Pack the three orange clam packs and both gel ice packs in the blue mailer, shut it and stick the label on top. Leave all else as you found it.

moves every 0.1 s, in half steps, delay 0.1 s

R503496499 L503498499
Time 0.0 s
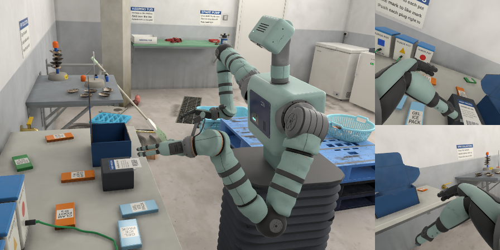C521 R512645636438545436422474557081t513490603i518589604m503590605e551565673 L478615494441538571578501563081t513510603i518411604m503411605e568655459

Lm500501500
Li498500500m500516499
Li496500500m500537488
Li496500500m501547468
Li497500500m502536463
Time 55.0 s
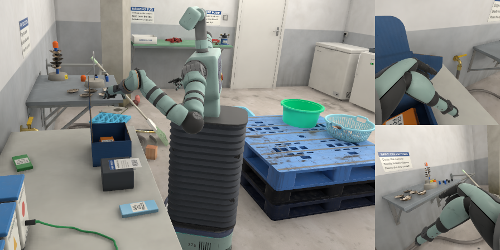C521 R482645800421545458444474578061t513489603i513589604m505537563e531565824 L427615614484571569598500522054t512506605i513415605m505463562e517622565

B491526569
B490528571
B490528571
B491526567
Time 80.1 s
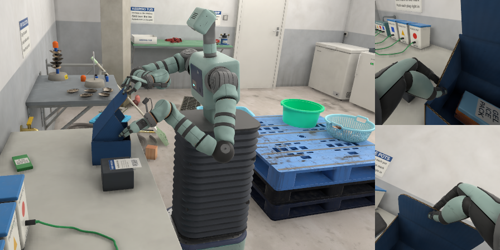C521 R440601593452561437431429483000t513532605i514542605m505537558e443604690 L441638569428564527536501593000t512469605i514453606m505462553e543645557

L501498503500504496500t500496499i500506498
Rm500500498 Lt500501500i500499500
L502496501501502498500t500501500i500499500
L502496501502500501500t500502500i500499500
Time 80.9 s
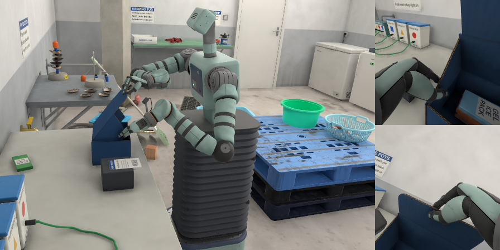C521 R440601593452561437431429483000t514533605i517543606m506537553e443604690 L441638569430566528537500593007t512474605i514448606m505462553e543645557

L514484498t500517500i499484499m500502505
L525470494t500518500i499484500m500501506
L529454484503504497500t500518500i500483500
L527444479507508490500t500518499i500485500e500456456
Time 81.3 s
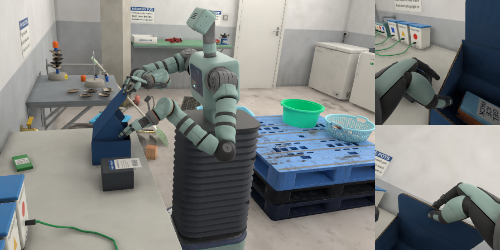C521 R440601593452561437431429483000t514533605i517543606m506537553e443604690 L444634568429565529537499593035t512494604i512428605m505464560e545642554

L509440469513512482500t500514499i500485499e479436443
Rt501512495m500501499 L488440462517516477500m500500501
L470446458518518475500
L461454461518518475500
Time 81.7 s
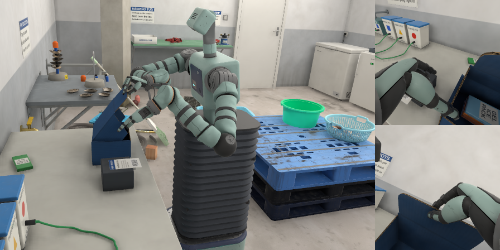C521 R440601593452561437431429483000t514533604i517543606m506537553e443604690 L445622560443570542545484588060t512510603i512412604m505464562e538627542

L456462467518516475500
L452472474518516475500e429446488
L448482484518518475500e421458500
L443490495518518475500
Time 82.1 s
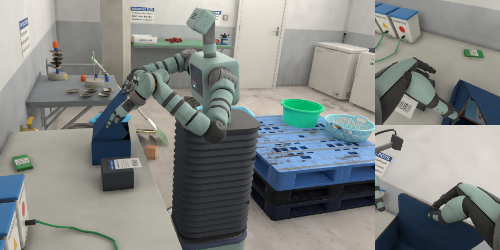C521 R440601593452561437431429483000t514533604i517543606m506538552e443604690 L435615554464573558551463578061t512511603i512411604m505464562e523614539

L441500509519516476500
L441508524519516478500
Rt502512495i499487494 L440514541517518477500
L439520554517518477500
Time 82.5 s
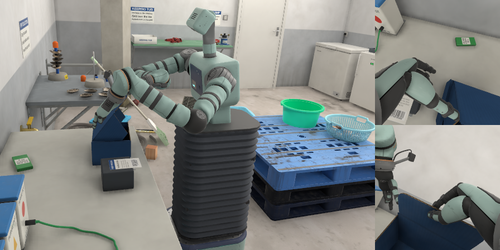C521 R440601593452561437431429483000t515533604i517543606m506538552e443604690 L422616556486568572552443563061t512511603i512411604m505464562e505606544

L442528566518516475500
L447536575517516477500e413490567
R507500503498500504500 L461546572514516478500e426500568
R511506505499500508500 L479552563513514482500
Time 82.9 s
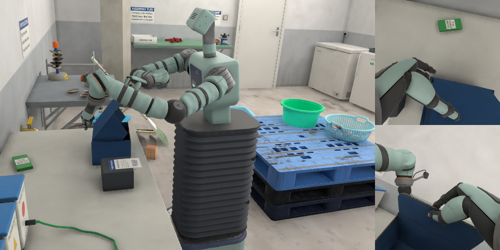C521 R440601593452561437432429483000t515533604i517543605m506538552e443604690 L410623571509558581547426547061t512511603i512411604m505464562e487603557

R514510504497500512500 L499550541508508488500
R514512504495500515500 L514544517
R519522506495500522500e503508503 L517534505
R521530507495500526500e504512502 L514522504
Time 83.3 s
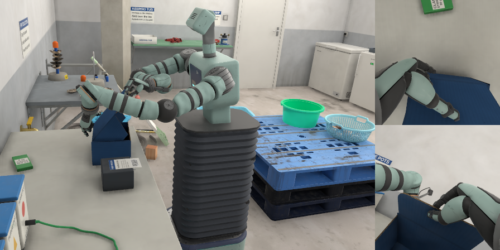C521 R442604593446554435439422486000t515533604i517544606m506538552e444607690 L411634578518553583543420542061t512511603i512411604m505464562e487609560

R516534507494500528500e504516500 L506512505
R511538505493500525500e505518498
R505540504492500527500e508516497
R505542504493500530500e510516498
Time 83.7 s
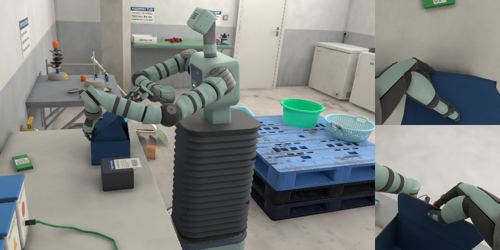C521 R446610594437538433457410490000t516534604i517544606m506538552e446611690 L412636578517553583543420542061t512511603i513410603m505464562e487610560

R502542501494500528500t500510497e509516495 Li499502501
R496540498495500526500e510514493 Li498504501
R488544497495502526500e510516491 L502500501i497506502
R480546496494502524500 Li497509503
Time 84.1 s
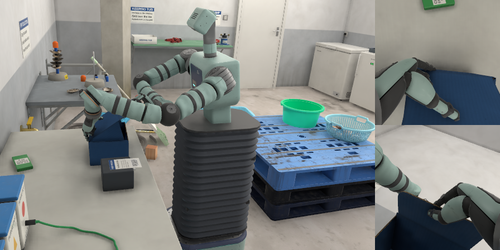C521 R448617595431522431475403494000t516535603i517545606m506538552e447613689 L412636578517553583544421542063t512511603i516405602m505464562e487610560

R476540494496500518500t498509497m500500501 Li496510504
R481526494499500513500 Li496510503
R490512498499500506500i499486495 Li496509502
Rt502512496 Li495509502
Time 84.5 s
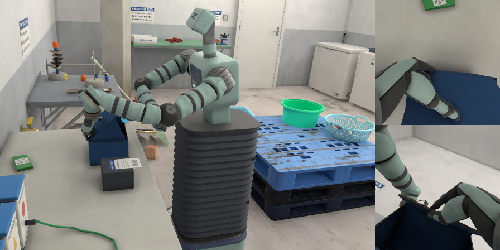C521 R445625594428509431490401498000t513533604i516545606m506538552e449617688 L411636578517553583544421542062t512511603i515409603m505464562e487610559

hold
Li495510503m500499501
Li495510503
Li495511503
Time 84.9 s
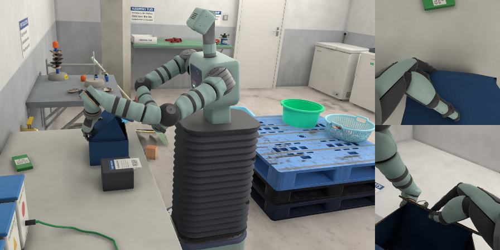C521 R445625594429508431491400498000t512532605i514545606m506538552e449617688 L411636578517553583544421542062t512511603i514409603m505463563e487610559

R496502500502502495500t503508497i502492497
R493504501504502486500t500501500i500499500 Li495511502
R491506500507502479500t500499500i500501500 Lm500500499
R492508499508504477500 Li496510502
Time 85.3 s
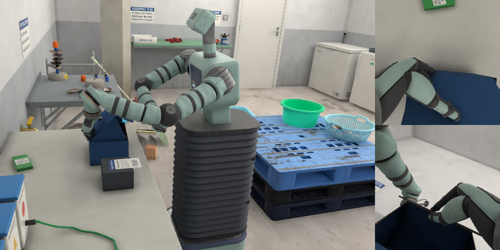C521 R444626594429513431485401497000t511529605i514546606m506538552e449617688 L411636578517553583544421542061t512511603i512411604m505463563e487610559

R492510499506502476500t501501499i499502500
R494512499506500476500t502501499i499502500
R493512501506500476500t503498499i499509499m500499503 Li498510502
R493512501506502476500t504493498i499515497m500498506
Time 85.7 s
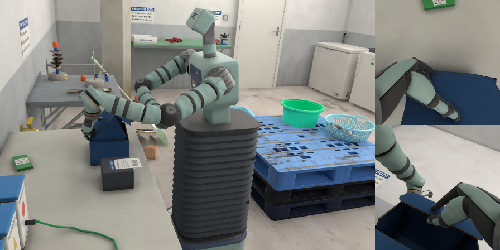C521 R443628593431526432471405493007t510524606i513548607m506538552e449618689 L411636578517553583544421542061t512511603i511411603m505463562e487610559

R493510501506502476500t503487498i499522495m500499506 Li499509502
R496510500506500476500t501483499i500524494m500500503
R495510502506500476500t500490500i500520495m500500504 Li500507502
R495508502505500478500t499497500i500512497m500500504e497496503 Li501508502
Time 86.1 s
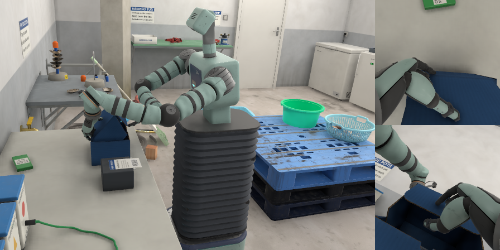C521 R443631593437540434455411489027t513513604i513569603m506537558e449620691 L411637578517553583544420542060t512511603i511414604m505463562e488610559

R497508503505500478500i500505500e497494503 Li501508502
R497508503505500478500i500500502e498498504 Li501508502
R497508503504500480500i499496504e498500504 Li501508502
R497508503t500500501i499492504
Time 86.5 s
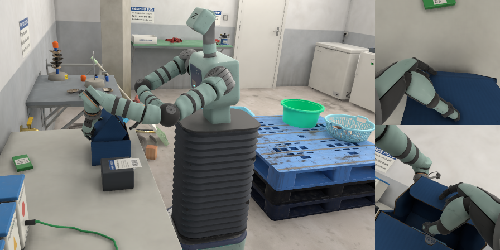C521 R442634593445553436440421486037t512510604i514582601m506537562e449620692 L411637578517553583544420542059t513511603i512416605m505463562e487610560

R499506502i499490504
R499504502i499490502 Li500507501
Ri499491502
Ri499493501
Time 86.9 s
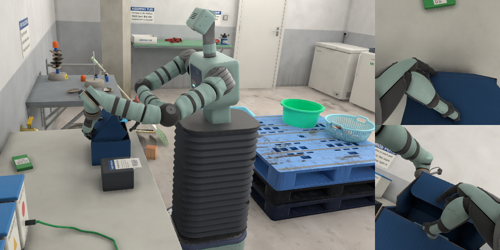C521 R442636593447555436438423485032t512510605i513572605m506537562e449620692 L411637578517553583543420542058t513511603i513418606m505463562e487610559

Ri500495500 Li500506501
Li500506501
Li500506501
Ri500501500
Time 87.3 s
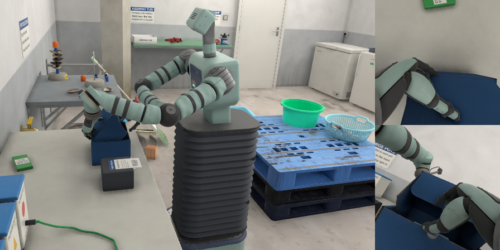C521 R442636593447555436438423485029t512510605i513566605m506537562e449620692 L411637578517553583543420542058t512511603i513418606m505463562e488610559

hold
Ri500502500 Li499507501
R503500503 L502496505499498502500
R503504503500496500500i500503500 L500496509498496504500
R505508504i500503500 L503496512492498508500
R506512505 L510498513484500517500
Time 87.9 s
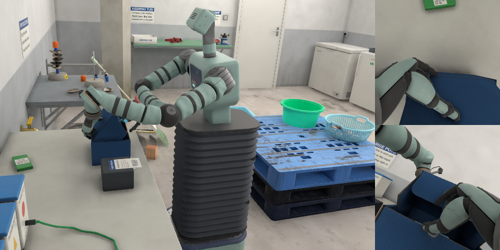C521 R442637593448555435438423484030t512510605i513568605m506537562e449620693 L411637578515555582544422544057t512511603i513420606m505463562e489611559

R509518504 L511502514479500523500
R509518504 L513504515476500524500
R507516503 L515506515473500525500
R505512504i499503500e501498498 L513508515473500527500t498497501
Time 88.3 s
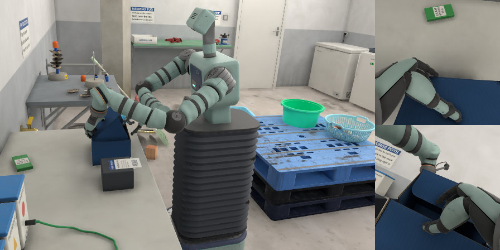C521 R444641594448555435438423484029t512510605i513567605m506537562e451623693 L412638580505569572556438555058t514513602i513422606m505463562e496618555

R509504504e499498497 L511510514475500526500i500502500
R513498506 L510510513477500523500t497495501
R525490509i499505500 L510512513478500521500t497494502i500501500
R538482513i500505500 L510514513477500523500t497493502
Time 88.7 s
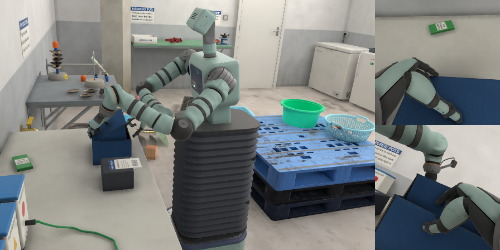C521 R446643594448555435438423484029t512510605i512566605m506537562e451625693 L414640581491580559565460564059t514514602i513422606m505463562e502623554

R544478513i500506500 L509514510477500523500t497493502
R544476513i500502500e510510498 L507512510478500521500t497493502e522532510
R538476513i500499500e506504496 L507510510480498520500
R528480510i500497500 L506510507484498517500t499494502
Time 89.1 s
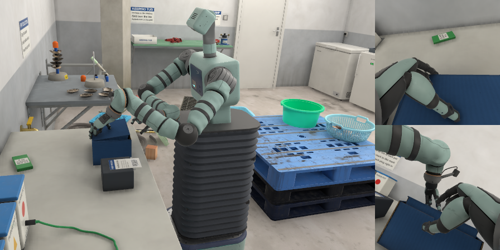C521 R455638597448555435438423484031t512510605i512571605m506537562e454627692 L415643582478586546570481569057t511511603i514421606m505463562e507629555

R517486505 L504508506489500510500
Lt501495502i499503501
hold
hold
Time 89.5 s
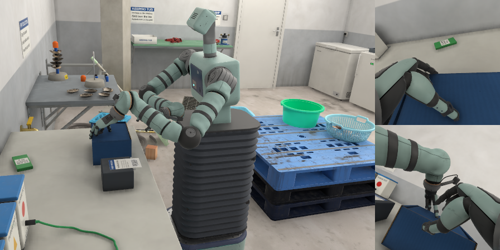C521 R458637598448555435438423484030t512510605i512569605m506537562e454628692 L415644582473587541571489569057t512510603i514420606m505463562e509631555

Li498504500
Lt500495501
hold
hold
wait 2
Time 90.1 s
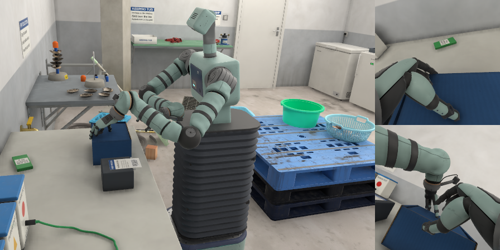C521 R458637598448555435438423484030t512510605i512569605m506537562e454628692 L415644582473587542572489569057t512511603i513420606m505463562e509631555

Lt501494502
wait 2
Li499504501
Lt501494501
R499492506500498496500t500504500i500495500 L500496504t500489502i499503501
R493482510500496489500t500509500i500489500 L497482503t500484502i499499500
R477472518499496482500t500511500i500488500 L496464500494498504500t500484501i500498499
R451464531498496475500t500511500i500488500 L502450495488498508500t500488500i500497499
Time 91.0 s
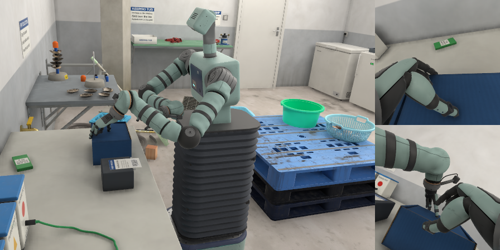C521 R457635599452558434434427483022t512515605i512562605m506537562e452627695 L414642582473587541571490569046t513500605i512420606m505463562e507629555

R431462542498496471500t500510500i500494500e449458565 L515448487480500511500t500490499
R422462546498494466500t500505500i500495500e447444575 L529454474474502515500t500489500
R421466544498494466500t500501499e454442578 L542464464471502516500t500496500i500507501
R428476540499494467500t501505498i501493498m500500499e465444574 L552472457469502515500t500501500i500502500
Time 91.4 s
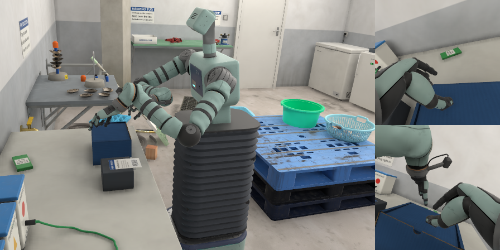C521 R442627607470567432419444481008t512525605i513553606m506537562e441616711 L418632577464590526572508569034t513487604i512417605m505463562e513626549

R435484537501492468500t500502500i500499500m499500500 L555480455469502515500t500499500i500507500
R441492535500492465500i500501500 L556484453469500517500t500499500i500509500
R443498534500494465500m500500501 L555490455469502517500i500511500
R443502534501492468500 L556494457469502515500t500498500i500511500
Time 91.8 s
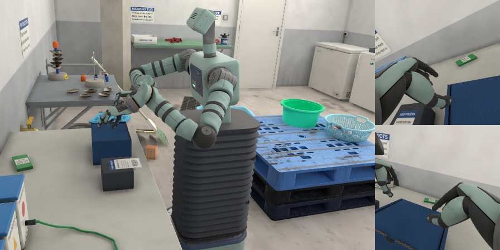C521 R428625615492571430409467476005t513527605i513551605m505537562e437606725 L429628566453588506570533564029t513486605i513427606m505463562e529625542

R446504533501492468500 L558500458469502515500t500498500i500509500
R451502531500494470500e495456537 L562508460469502515500t500497500i500505500
R465500524499494473500 L565514461469502515500i500503500
R481498513500496480500 L570520465469500515500t501491498i501510498m500500498e601486503
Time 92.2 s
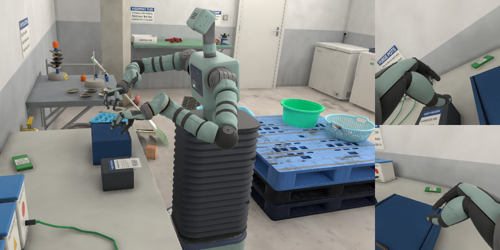C521 R418626622513571431405489471005t513527605i513552605m505537563e436598734 L442629555443581487566554552022t513484605i513437606m505463562e551622540

R492498508500498489500 L576528468468500514500t500499500i500503500m500501500e603490515
R498498504500500496500 L580536468468500514500i500499500e605500529
L582542469468500514500m500500501e604510542
L578546471467500516500e595520553
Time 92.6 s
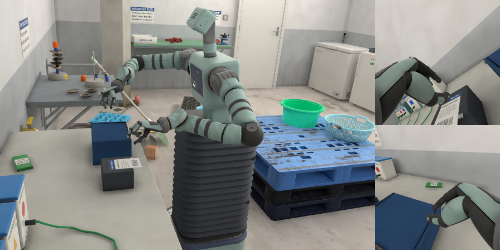C521 R416627623520569431405497470005t513527605i513552605m505537563e436596734 L458636547434569470559572536017t513482604i513440605m505464562e574620545

L568548475469498515500e576532560
L547548477472498514500e549540557
L525540483475500511500
L505528489482500507500
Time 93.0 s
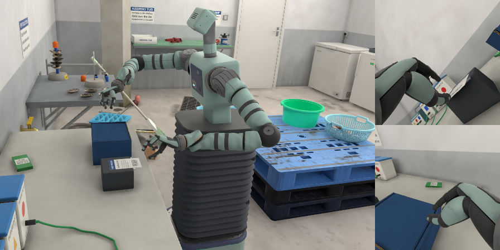C521 R416627623519569431405496470005t513527605i513552605m505537563e436596734 L471646541428554456551584519019t513483605i513438605m505463562e586627556

L494514495489500504500
hold
hold
hold
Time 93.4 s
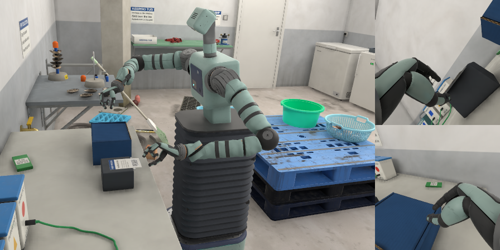C521 R416627622519569431405497470005t513527605i513552605m505537563e436596734 L470649539427549453549586514019t513483605i513438605m505463562e585630558

hold
L486498496t500497500i500502500
L471502491t500494500i500505500
L465502491i500505500
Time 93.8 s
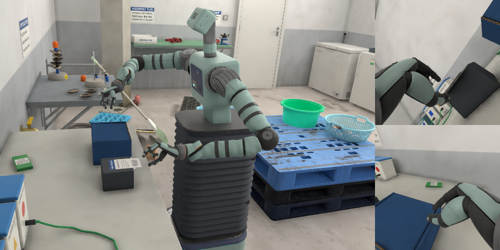C521 R416627623519569431405496470005t513527605i513552605m505537563e436596734 L468649539426548453548586513018t513481605i513439605m505463562e582631557

L466500493t500495500i500505500
L476500496t500496500i500505500
L484498497t500496500i500505500
Lt500496500i500506500
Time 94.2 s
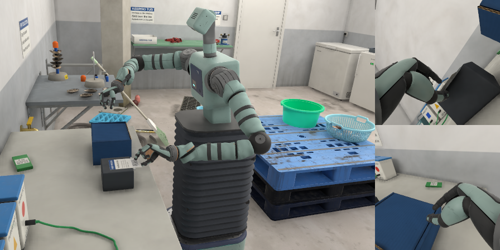C521 R416627622519569431405497470005t513527605i513552605m505537563e436596734 L461651537427549453548586514009t513475605i513445606m505463562e577634556

Lt500496500i501506500
Lt500495500i501506500
Lt500495500i501506500
Lt499495500i500506500
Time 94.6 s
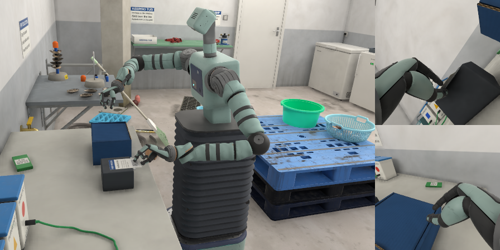C521 R416627623519569431405496470005t513527605i513552605m505537563e436596734 L460651537427549453548586514000t513471605i514452606m505463562e577634556

Lt499495500i500505499
Lt500496500i500502500
L500496500t501496498i501506498
L500486500t502493497i502510496m500500498
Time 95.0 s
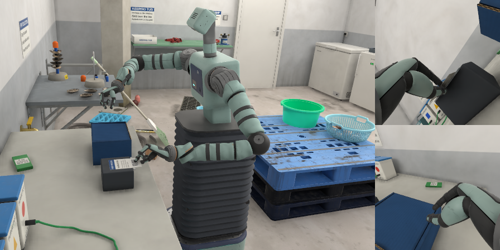C521 R416627623519569431405496470005t513527605i513552605m505537563e436596734 L461650537426549453548586514000t512467605i513454606m505463562e577634556

L502474501t501490496i502514495m500500497
L507460503i502511495e505480485
L511446505i502510496m500500497e508472482
L512434508e509466480
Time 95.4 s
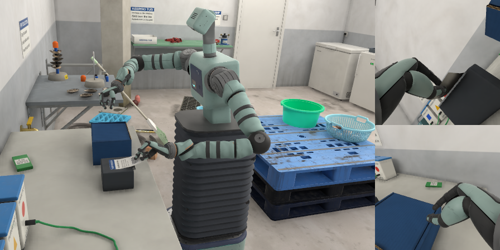C521 R416627622520569431405497470005t513527605i513552605m505537563e436596734 L461645537427549453549586514000t513466604i514458605m505463559e578630553

L512428508m500500497e508460477
L511430505e507460479
L509436504m500500497e506462481
L509450504e504470486
